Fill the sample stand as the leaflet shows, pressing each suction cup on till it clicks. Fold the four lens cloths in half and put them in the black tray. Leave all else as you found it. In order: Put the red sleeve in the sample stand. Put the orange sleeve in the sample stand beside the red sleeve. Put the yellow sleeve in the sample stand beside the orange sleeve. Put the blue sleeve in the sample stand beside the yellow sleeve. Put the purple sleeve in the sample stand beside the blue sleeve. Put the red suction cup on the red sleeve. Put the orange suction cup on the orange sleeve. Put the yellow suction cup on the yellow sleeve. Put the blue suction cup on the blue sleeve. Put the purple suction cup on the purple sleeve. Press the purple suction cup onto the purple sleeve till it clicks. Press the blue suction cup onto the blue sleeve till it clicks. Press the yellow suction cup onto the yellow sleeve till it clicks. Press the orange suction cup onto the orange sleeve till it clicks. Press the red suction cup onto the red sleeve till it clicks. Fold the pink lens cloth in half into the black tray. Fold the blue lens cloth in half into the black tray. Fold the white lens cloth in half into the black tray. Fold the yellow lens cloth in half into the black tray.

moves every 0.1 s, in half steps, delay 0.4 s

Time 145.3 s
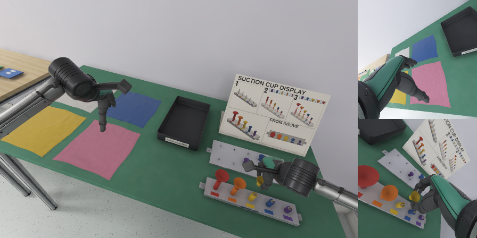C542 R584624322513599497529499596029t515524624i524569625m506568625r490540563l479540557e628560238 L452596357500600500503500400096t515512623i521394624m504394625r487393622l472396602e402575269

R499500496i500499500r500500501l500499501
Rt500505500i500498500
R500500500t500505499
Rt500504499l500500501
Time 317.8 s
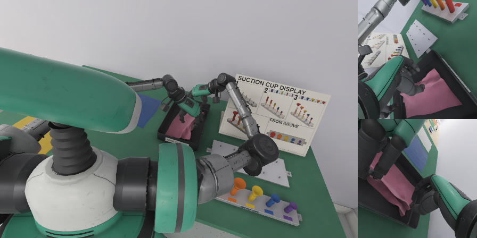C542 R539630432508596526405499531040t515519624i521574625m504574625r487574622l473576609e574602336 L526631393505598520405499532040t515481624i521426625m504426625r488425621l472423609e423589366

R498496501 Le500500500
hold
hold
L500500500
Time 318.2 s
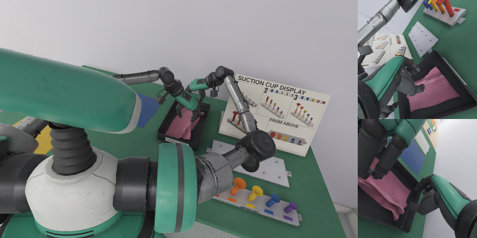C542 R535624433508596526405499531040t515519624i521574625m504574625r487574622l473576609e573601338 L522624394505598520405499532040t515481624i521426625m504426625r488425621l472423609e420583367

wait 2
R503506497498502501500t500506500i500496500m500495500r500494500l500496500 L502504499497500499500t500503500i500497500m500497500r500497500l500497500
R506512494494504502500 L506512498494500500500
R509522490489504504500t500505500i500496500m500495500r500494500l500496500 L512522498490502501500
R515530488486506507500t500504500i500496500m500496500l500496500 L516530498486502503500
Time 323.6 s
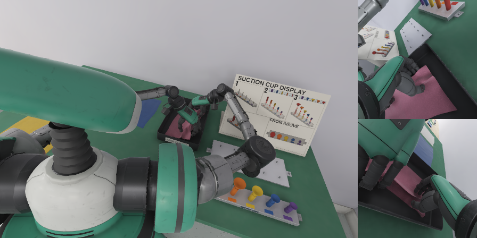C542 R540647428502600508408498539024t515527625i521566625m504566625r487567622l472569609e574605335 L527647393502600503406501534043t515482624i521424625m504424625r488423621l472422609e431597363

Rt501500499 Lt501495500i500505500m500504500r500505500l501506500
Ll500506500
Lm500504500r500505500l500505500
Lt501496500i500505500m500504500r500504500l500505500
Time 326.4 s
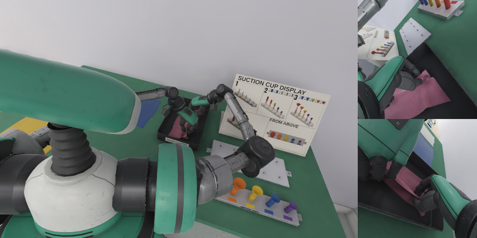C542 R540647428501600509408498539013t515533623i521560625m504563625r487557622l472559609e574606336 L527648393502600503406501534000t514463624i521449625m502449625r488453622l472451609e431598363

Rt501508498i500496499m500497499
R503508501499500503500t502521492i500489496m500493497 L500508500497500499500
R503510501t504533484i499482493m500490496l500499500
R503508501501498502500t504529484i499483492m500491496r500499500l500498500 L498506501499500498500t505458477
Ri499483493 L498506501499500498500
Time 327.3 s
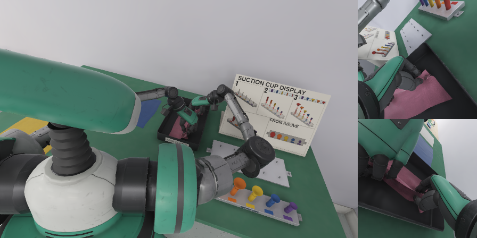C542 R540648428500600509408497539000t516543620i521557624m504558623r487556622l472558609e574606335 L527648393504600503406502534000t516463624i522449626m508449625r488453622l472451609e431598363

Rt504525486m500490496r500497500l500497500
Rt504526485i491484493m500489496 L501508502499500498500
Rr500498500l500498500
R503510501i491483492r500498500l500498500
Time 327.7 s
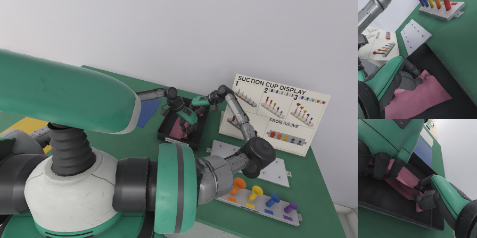C542 R540648428499600510408495539000t516547619i528554624m505556624r487554622l472556610e574606335 L527648393505600502406504534000t516463624i522449626m508449625r488452622l472451609e430599364

R503508501t505527484i492481491m501489495
hold
R503510501
Ri494479490m502488495r500499500l500499500
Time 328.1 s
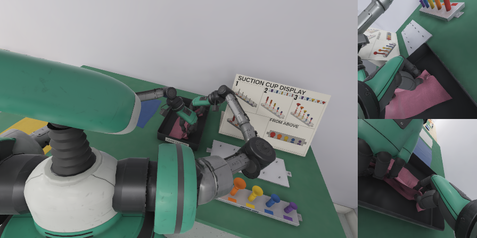C542 R540647428498600510408494539000t515548620i527553624m503555625r487551622l472553610e574606335 L527648393506600502406505534000t516463624i522449626m508449625r488452622l472451609e429599364

hold
R501510504500500500500i495478490
Rt506527483
Rt506528483r500499499
Ri497477489m502487494l501499500
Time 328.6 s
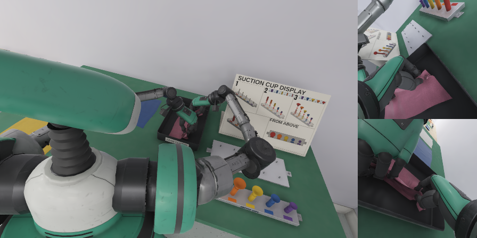C542 R540647427498600510408494539000t514548620i524554625m503555625r487550622l472551610e574606335 L527648393506600502406505534000t516463624i522449626m508449625r488452622l472451609e429599364

hold
L500508500
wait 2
R503506501499498498500 L500504500
R503500501501498496500 L500498500501500502500
R501490502500498494500 L500488500503498503500
R499478503502496493500 L497476499504498505500
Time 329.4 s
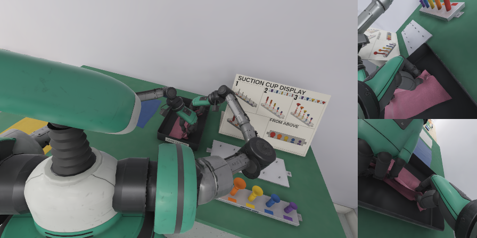C542 R540647428497599510408494539000t513548620i521554626m503556626r487548621l473550610e574606335 L527648393506600502406505534000t516463624i522449626m508449625r487452622l472451609e429599364

R494468502502494493500 L497468497506498504500
R490464501502496493500 L495464498506498504500
R485458505502498495500 L489460500505500502500
R481456507i498476488 L482454504
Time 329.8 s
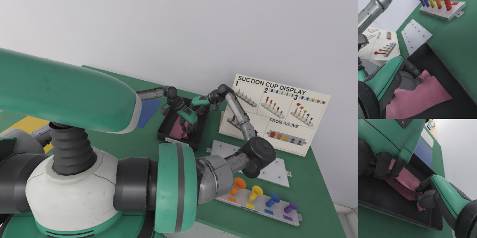C542 R540646428500600510407496537000t513548620i521555626m503556626r487548621l473550610e574606335 L527646393505600503406503534000t516463625i522449626m509449625r487452622l472451609e429598364

R477452508 L477452506
R474450509 L474450505e479470507
R472448510m501486493 L474448505e479462505
R472450510 L472448506e476458504
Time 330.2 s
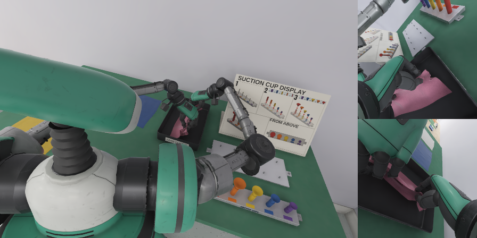C542 R538638429503599512406499535000t513549620i521555626m503556626r487548621l473550610e573604337 L525638394502600507406500533000t516463625i522449626m509449625r487452622l472451609e428594365

R469454509 L470454506e476468504
R466458512r501499500 L467456509
R458462515 L461462510
R454468514 L455468512
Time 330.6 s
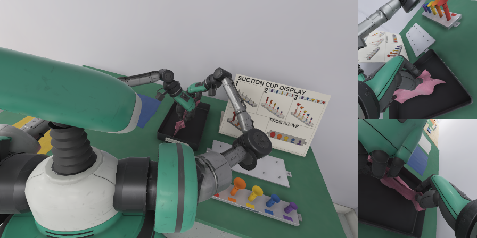C542 R532628430503599512406499535000t512548620i522555626m503556626r487548621l473550610e571602341 L520628395503600507406500533000t516463625i522449626m509449625r487452622l472451609e423588366

R454472514 L453472512
R458474513 L455472512e463478503
R468482511 L467480508e472472499
R479488507 L479486505
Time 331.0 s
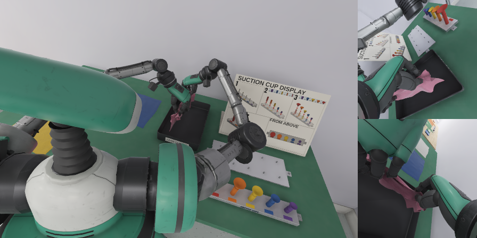C542 R525620433503599511406499535000t512549620i522555626m502556626r488548621l473550610e568600346 L513620397502600507406500533000t516463625i522449626m509449625r487451623l472451609e417583367

R491494503
L497498499
hold
hold
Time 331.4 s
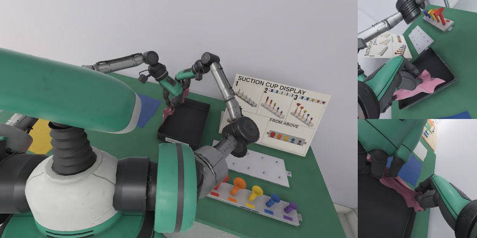C542 R517616435504599511406499535000t512549620i522555626m502556626r488548621l473550610e563599351 L505615400502600507406500533000t516463625i522449626m509449625r487451623l472451609e410579368

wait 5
R492498503502500499500 L492500501502498499500
R481498507506498498500 L480502505504498499500
R462498511509498497500e491494510 L462502511508498497500
R448500516513498495500 L450504513512500498500
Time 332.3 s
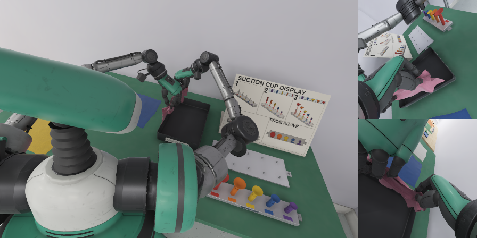C542 R516615435503599511406499535000t512549620i522555626m502556626r488548621l473550610e563598352 L504614400502600507406500533000t516463625i522449626m509449625r487451622l472451609e409578368

R448506516515498495500t508528483 L450512513512500498500
R457518511511498496500 L459524510508498497500
R475534507506498498500 L473538507504498499500e466514501
R487546505 L487548505e479516501
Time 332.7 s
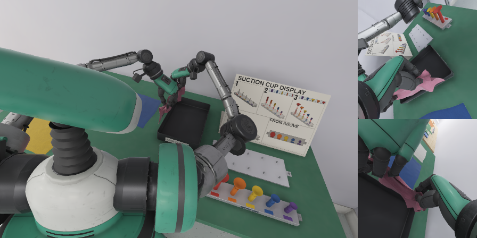C542 R511615437505599516406499534000t512549620i522555626m502556626r488548621l473550610e562598353 L499615402503599511405500532000t516463625i522449626m509449625r487451623l472451609e404578368

R499550503 L498550501e492518503
R508548499 L508548497
R521538493 L521538493
R535530490 L536532487
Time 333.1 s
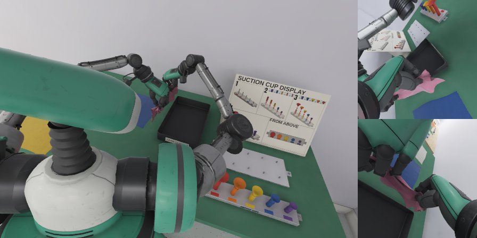C542 R503619440507597522405500532000t512549620i522555626m502556626r488548621l473550610e559599355 L491620405505599516405499532000t516463625i522449626m509449625r487451623l472451609e394580368

R546520486 L545522484
R552514484 L552514484
R552508486 L552508484
R552504486 L553504483e544496497
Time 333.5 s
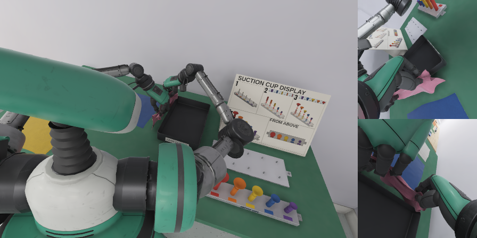C542 R505629439507597522405500532000t512549620i522555626m502556626r488548621l473550610e561603353 L494629404505599516405499532000t516463625i522449626m509449625r487451623l472451609e394584369

R553502483 L553502483e545494497
R553502483e525492468 L553502483e547496494
R552506486 L552506484
R547506488 L546508486
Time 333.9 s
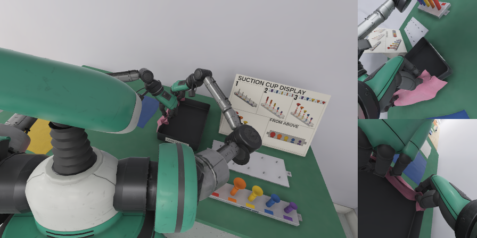C542 R515631436507597522405500532000t512549620i522555626m502556626r488548621l473550610e566604347 L504632401504599516405499532000t516463625i522449626m509449625r487451623l472451609e402585370

R542514487500500500500 L540516486
R537516489 L537518489
R533520491 L533522491
R529520492 L530522489
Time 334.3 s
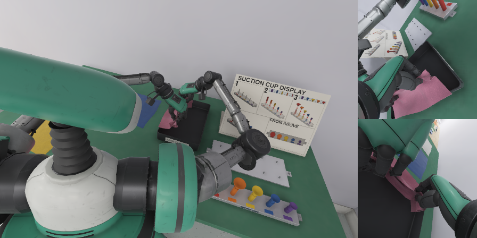C542 R526632433507597522405500532000t512549620i522555626m502556626r488548621l473550610e571603341 L514633398504599516405499532000t516463625i522449626m509449625r487452622l472451609e412585369

R527522493 L528522490
R525522493 L526524491
R523522492 L525524491
R521522493 L521522493
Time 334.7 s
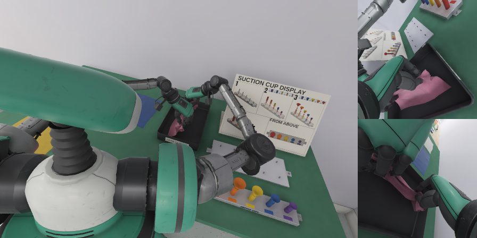C542 R533636431507597522405499532000t512549620i522555626m502556626r488548621l473550610e574604337 L521637396504599516405499532000t516463625i522449626m509449625r487452622l472451609e419587367

R516516497 L517516494
R512510498 L511512496e509516497
R506504498
hold
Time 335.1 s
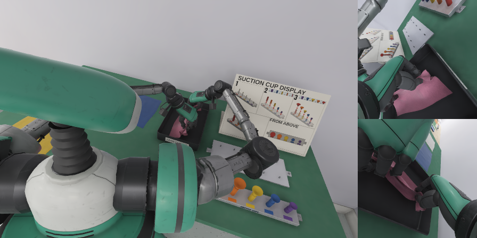C542 R538641429507597522405499532000t512549620i522555626m502556626r488548621l473550610e575604333 L526642394504599516405499532000t516463625i522449626m509449625r487452622l472451609e424590366

hold
L501500497
hold
hold
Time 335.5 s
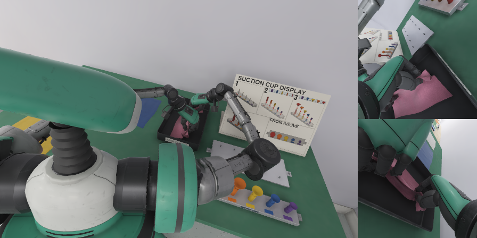C542 R540643428507597522405499532000t512549620i522555626m502556626r488548621l473550610e576605332 L528644394505599516405499532000t516463625i522449626m509449625r487452622l472451609e426593365

hold
R500498500t507524486i498479490m503489494r499502501l499502500 Lt504463480i497520490m496511494r500499499l500498500
Rt505505497i499494496m502499498r499509501l498508501 L501498497t501482492i499503498m496500498r500492500l498491501
Rt503482503i500511499m501511499r499519501l497519501 Lt500506499i499487500m498486500r500482500l499481501
Rt502474504i499516499m501513499r500520500l500519500 Lt500516501i500481500m500485500r500480500l500480500
Rt503471504i499516500m501514500 Lt500520501i499481499m500483500r500487499
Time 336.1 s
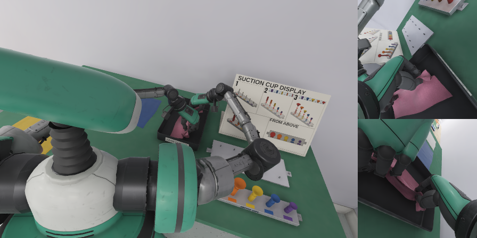C542 R540643428507597522405499532000t512549620i522555626m502556626r488548621l473550610e576604332 L528644393505599516405499532000t516463625i522449626m508449625r487452622l472451609e426593365

Rt501486502i500508501m500507501r501507499l501507499 Lt499512501i500490499m500491500r500493499l501493499
Rt500496500l501504499 Lt500503500m500496500r500497500l501497500
Rt500501500i500499500 Li500501500l501498500
R502500499m500499500
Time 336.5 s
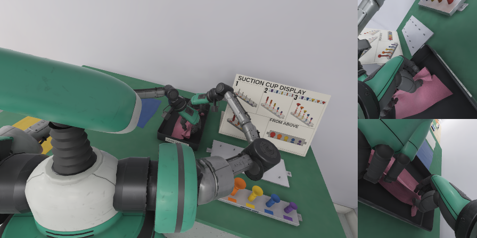C542 R540643429507597522405499532023t515530623i521567625m504567625r487567622l471569610e576604332 L528644393505599516405499532022t515472624i521434626m504435625r487433622l471431610e426592365

R504500499 L502500499
R506500498t500501500 L504500499
R505498496 L506500498
R505498496 L506498498
